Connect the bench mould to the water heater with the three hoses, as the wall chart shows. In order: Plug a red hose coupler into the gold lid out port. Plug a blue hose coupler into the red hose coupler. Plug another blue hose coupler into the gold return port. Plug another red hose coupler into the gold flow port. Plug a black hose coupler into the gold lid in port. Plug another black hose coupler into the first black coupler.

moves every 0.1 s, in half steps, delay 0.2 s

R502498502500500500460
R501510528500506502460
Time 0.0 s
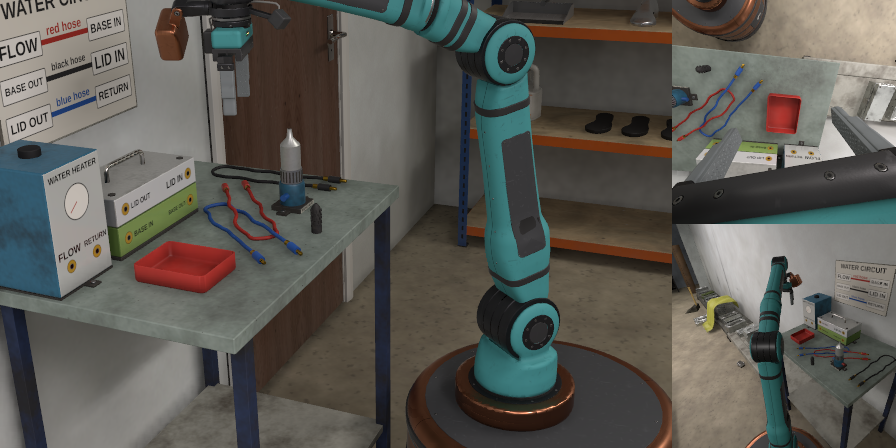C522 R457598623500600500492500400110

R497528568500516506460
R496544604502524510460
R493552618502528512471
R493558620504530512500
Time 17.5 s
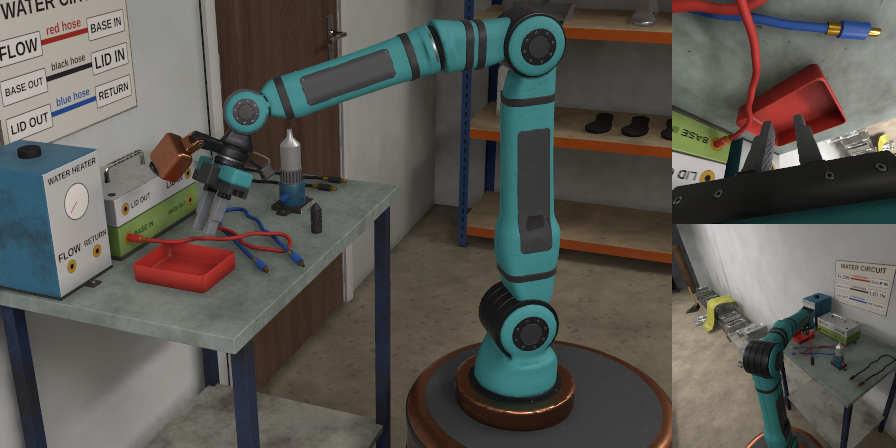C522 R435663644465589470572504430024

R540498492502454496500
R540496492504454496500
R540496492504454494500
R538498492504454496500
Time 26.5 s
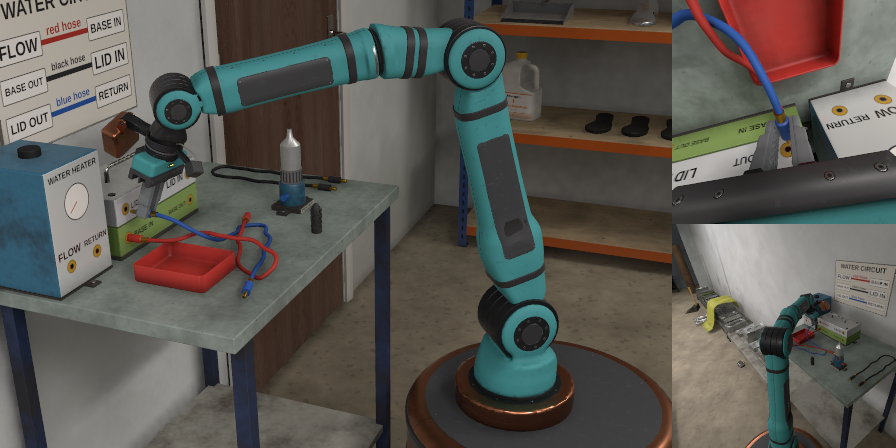C522 R407657651466594508459493409014

hold
hold
hold
R504496502
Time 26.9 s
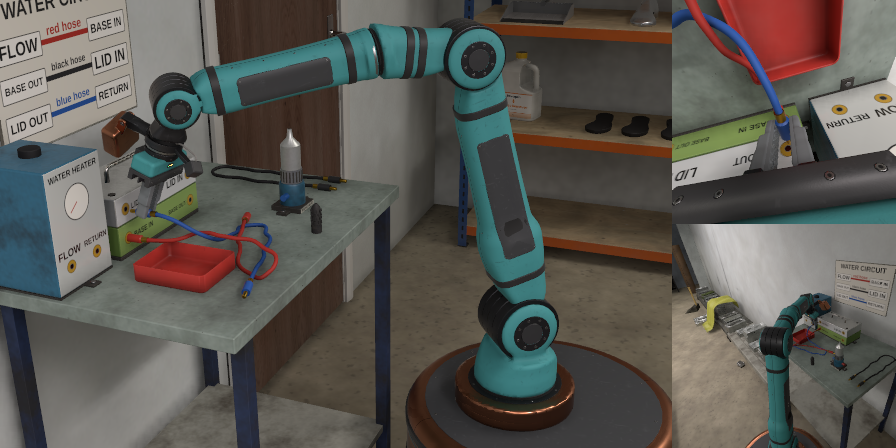C522 R407657651466594508460493409014

hold
hold
R500496504
R498498508
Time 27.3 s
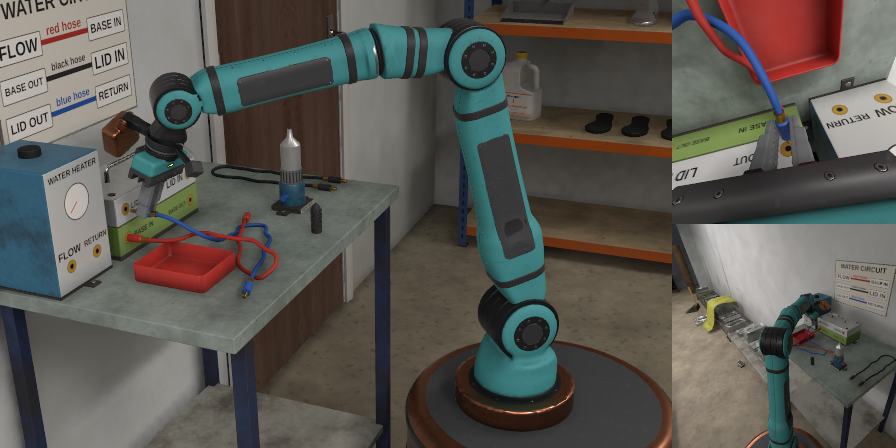C522 R407657651466594508460493409014

R496498512
R495498514
R494498512
R492498510
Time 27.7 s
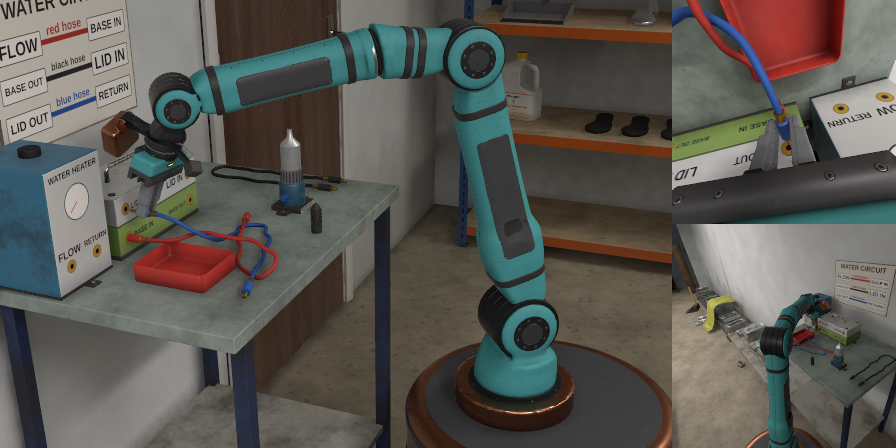C522 R406657652466594508460493409014

R490498508
R490496508500500502500
R490496508
R490496508
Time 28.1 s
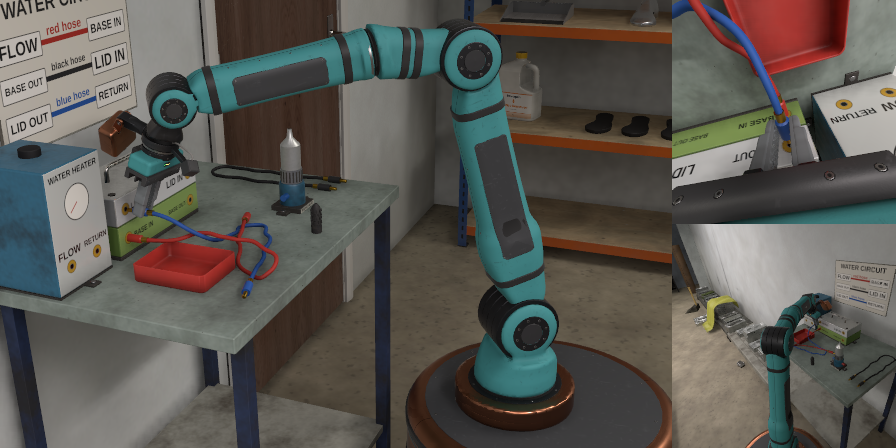C522 R404657654466594508460493409014

R488498508
R488498510
R486498509
R486498509
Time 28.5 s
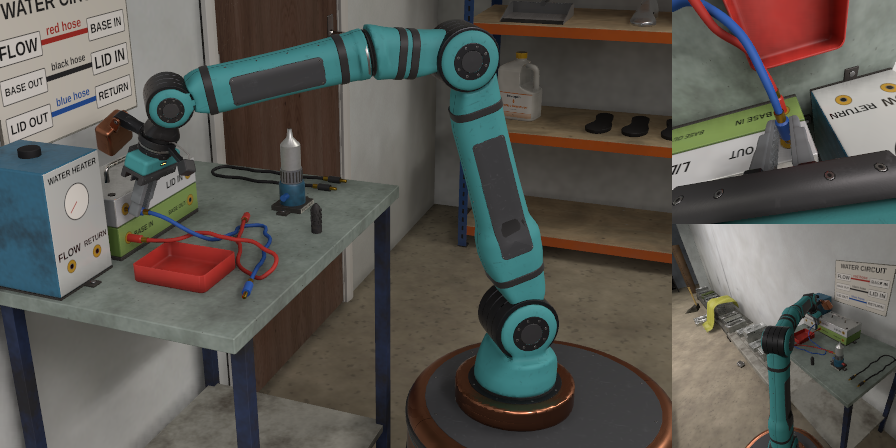C522 R403657655466594508460493409014

R486498509500500502500
R484498511
R482500511502500504500
hold
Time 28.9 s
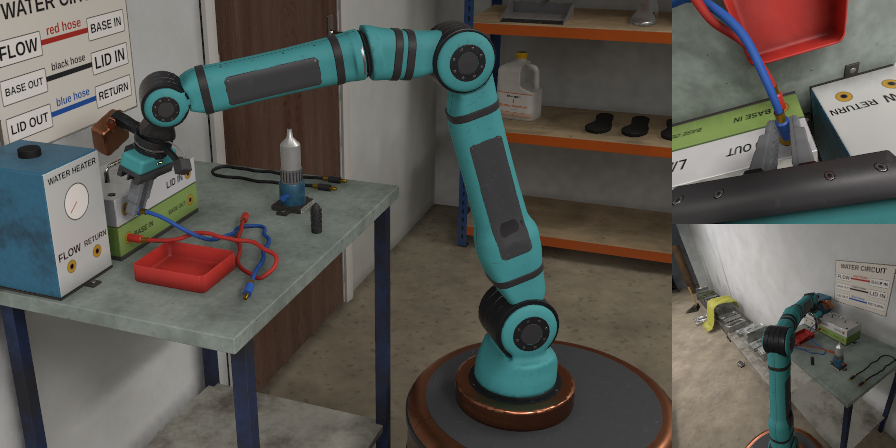C522 R401657655466594508460493409014

hold
hold
R500498504
R506498500
R508498500
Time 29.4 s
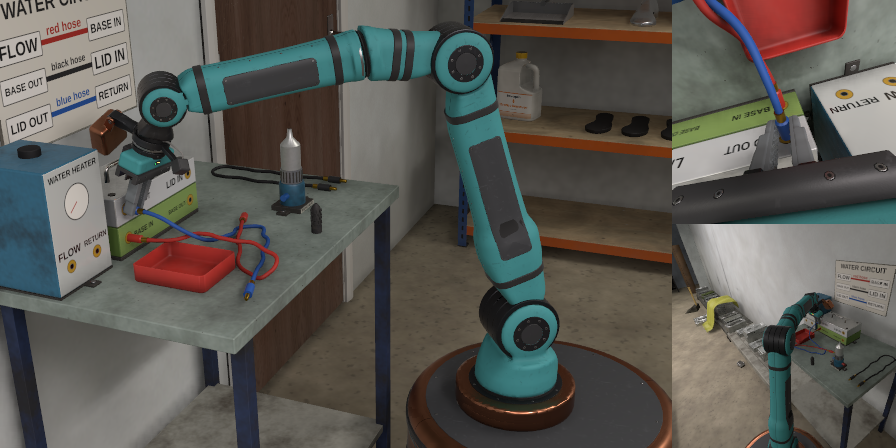C522 R400657656466594508460493409014

hold
hold
hold
R504496502500500500500
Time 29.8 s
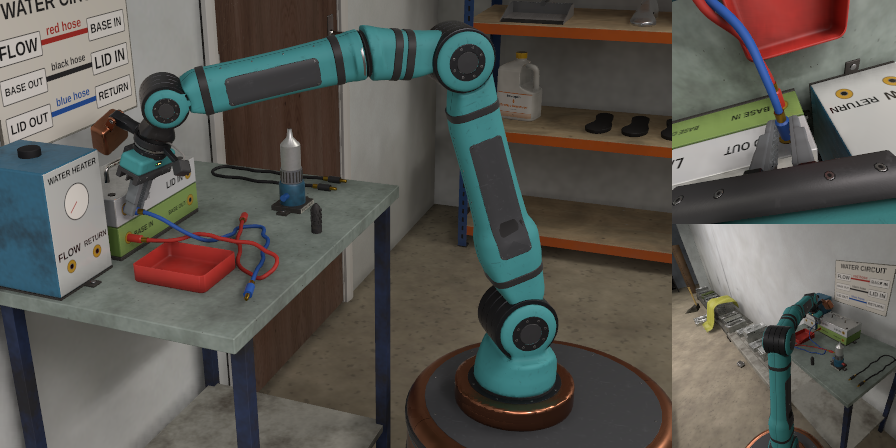C522 R400657656464593508460493409014

hold
hold
hold
R504496500500500500514
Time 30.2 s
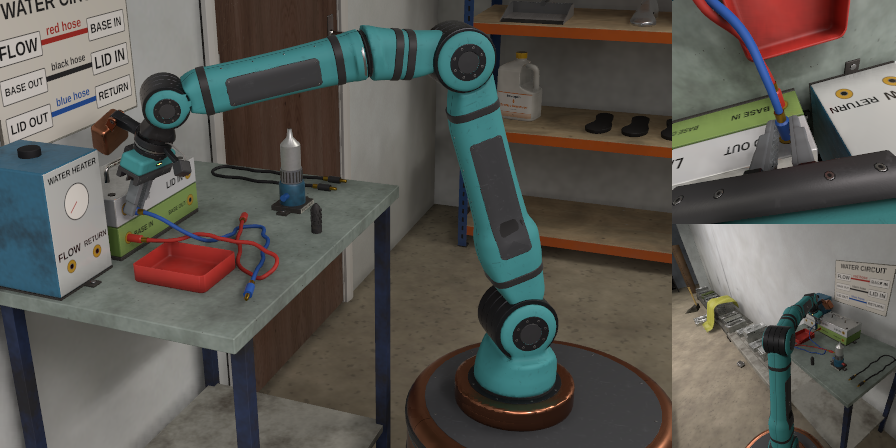C522 R400657656464593508460493408014

hold
hold
hold
R502496502
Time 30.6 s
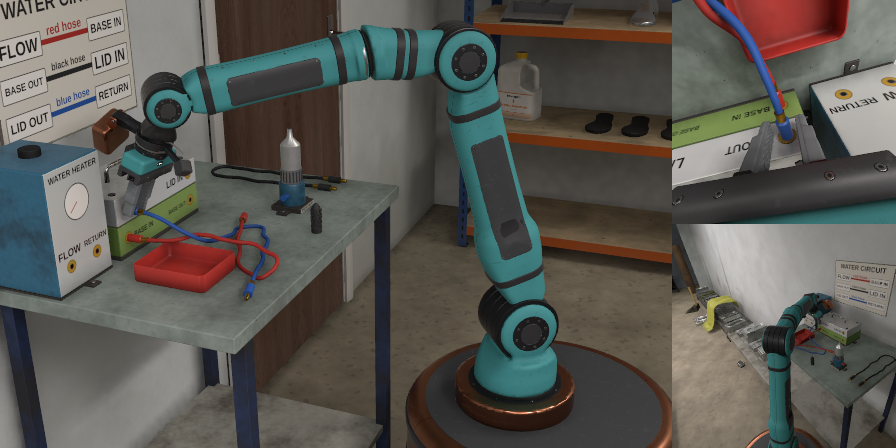C522 R401657655464593508461493408028

R516480499500502498500
R534458491
R553452480502490500500
R561462468502474502500
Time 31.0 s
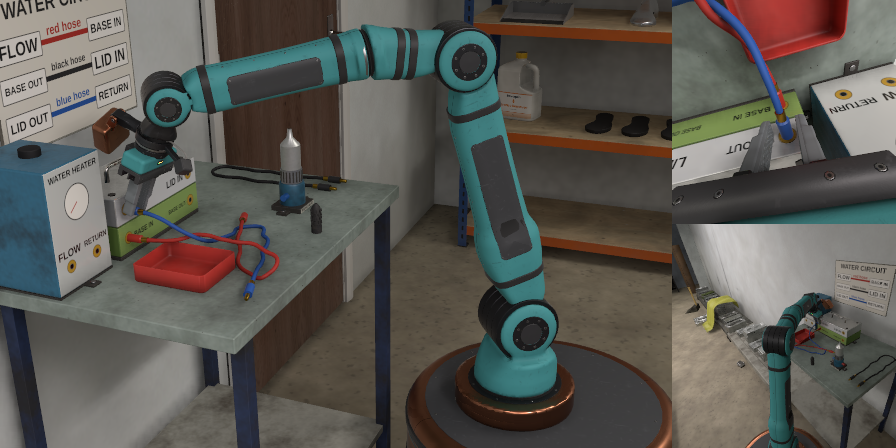C522 R402656655465593509460493409028

R560482462504462504500
R553496464502458504500
R549504464502456506500
R547508466502456506500
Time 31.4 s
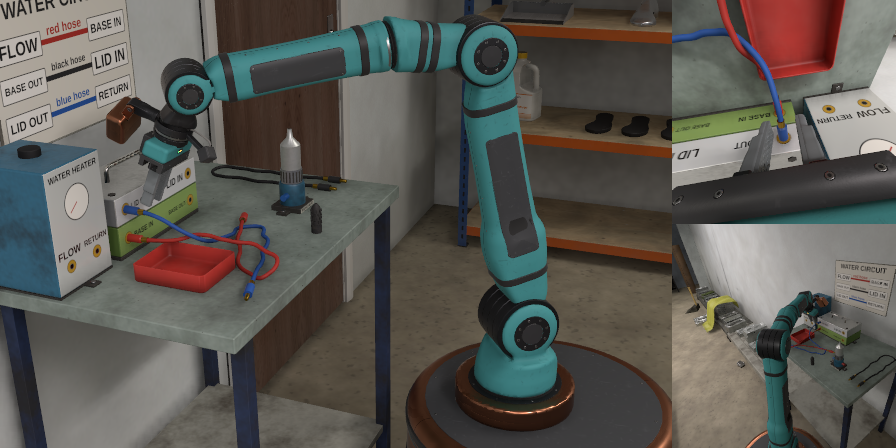C522 R412650649462592504478495403028

R547508466502456506500
R545510468502456506500
R545510468500456506500
R545510468500456506500
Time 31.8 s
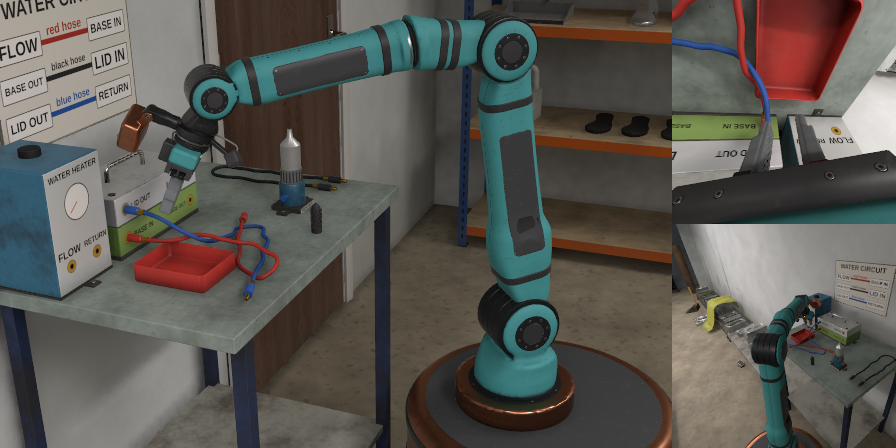C522 R421652642459591494505496400028

R545510468498458506500
R543512466498458506500
R543512466498456506500
R543512466498456506500
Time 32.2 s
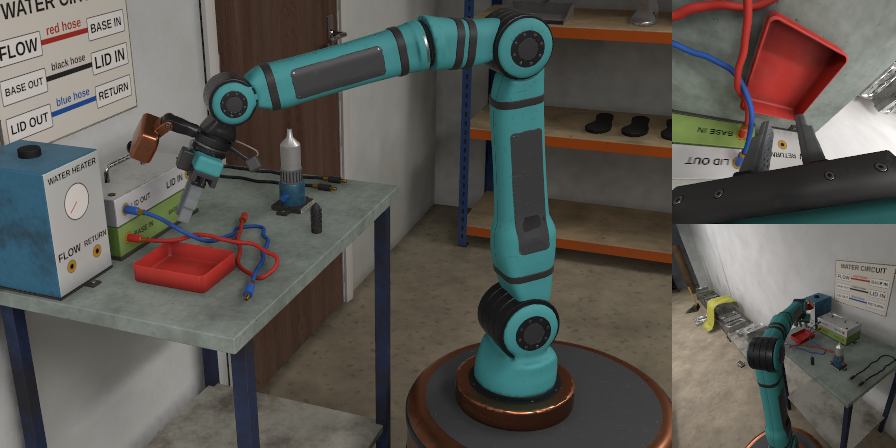C522 R427654637458590484528497404028

R543512468498456506500
R543510468498456506500
R543512466498456506500
R543512466496456504500
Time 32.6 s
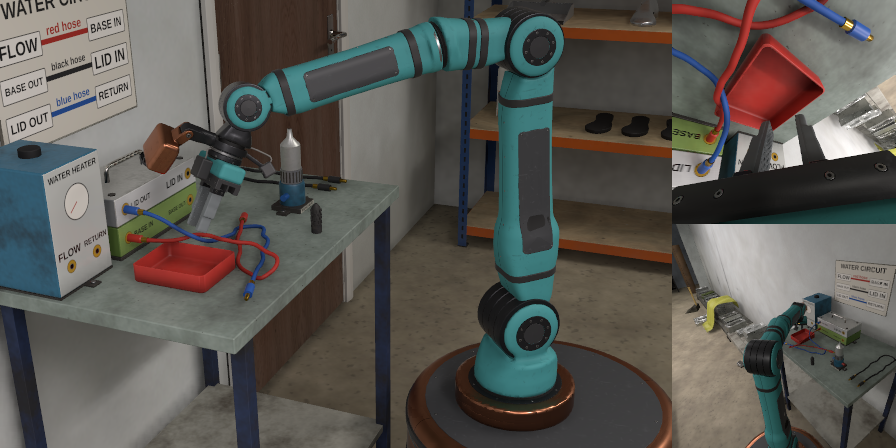C522 R436657630461588471556498417028

R543512466496458504500
R541512466496458504500
R541510466496456506500
R541512466496456504500
